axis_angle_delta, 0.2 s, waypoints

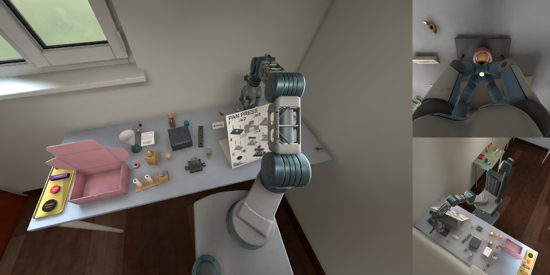R 678 -164 916, 0 0 -100, -60 -80 0, 6, tips 0 -11 157, 13 0 157, 0 14 158, -13 0 157. Base. Head -6 54. Camera 13 155 1555, 58 -6 -81, -10 -100 0

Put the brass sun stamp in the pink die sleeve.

position: 0.2 -0.2 -2.2; rotation: -0.20 -0.74 -0.65 0.7; gripper: 0.0; thumb: 0.0 1.0 -0.5; index: -1.4 0.0 -0.8; middle: 0.0 -1.7 -0.9; ring: 1.5 0.0 -0.8
base: 0.0 0.0 0.0
